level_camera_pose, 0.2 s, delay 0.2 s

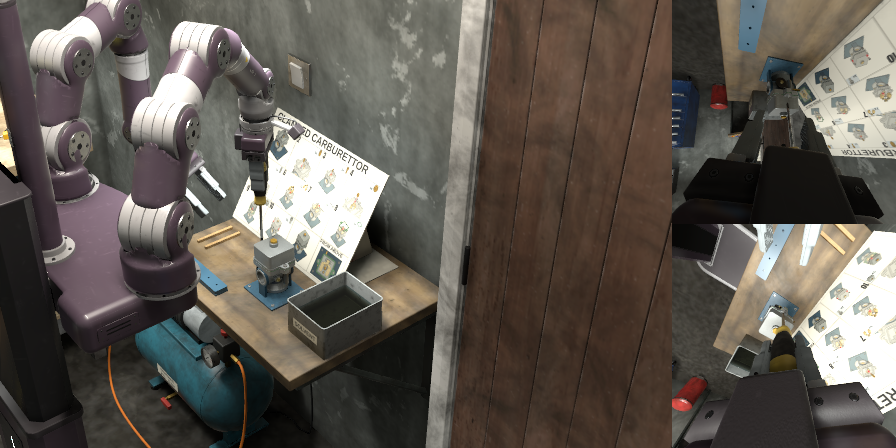R -159 982 1654, 0 100 -1, 14 1 99, 30. L -273 1065 1695, 67 69 -28, 57 -23 79, 50. Base. Camera 1255, 0 55 83, 100 0 0
R460746664500600499514501599030 L432766674567569472557477579050 B500500500

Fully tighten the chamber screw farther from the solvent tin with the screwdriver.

R460748663501600500481500598000
